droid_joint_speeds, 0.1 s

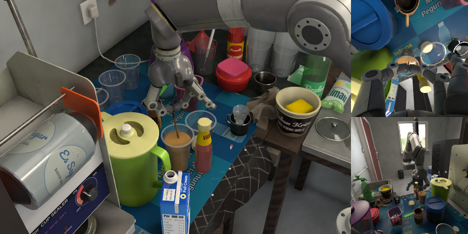R joints -92 52 -14 65 -10 81 88, 125 677 184, -3 -6 -100, 83 -56 1, 0, tips 0 -14 158, 30 101 173, 0 7 160, -30 106 172. Torso joints 776. Camera -545 220 900, 61 41 -67, 54 -84 -3

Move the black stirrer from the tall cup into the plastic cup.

[0.01, -0.17, -0.04, -0.14, -0.18, 0.39, -0.15, 1.00, 0.000, 0.000, 0.000, 0.000, 0.000, 0.000, 0.000, 0.000, 0.000, 0.000, 0.000, 0.000, 0.000]
